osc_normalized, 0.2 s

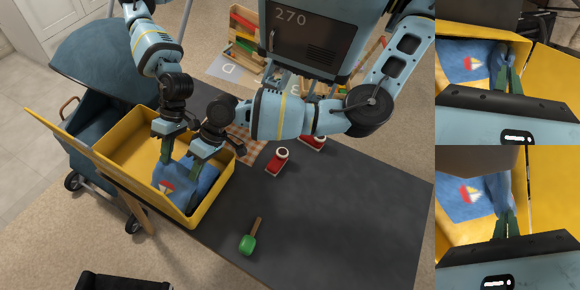R 579 -187 143, 55 10 -83, 84 2 55, 5. L 586 -84 144, 54 -11 -84, 84 -3 54, 7. Base. Camera 859 151 806, -49 -29 -82, -51 86 0

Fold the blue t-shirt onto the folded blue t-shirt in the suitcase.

[-0.075, -0.002, -0.024, 0.000, 0.000, 0.000, 1.00, -0.079, 0.004, -0.025, 0.000, 0.000, 0.000, 0.87, 0.000, 0.000, 0.000]
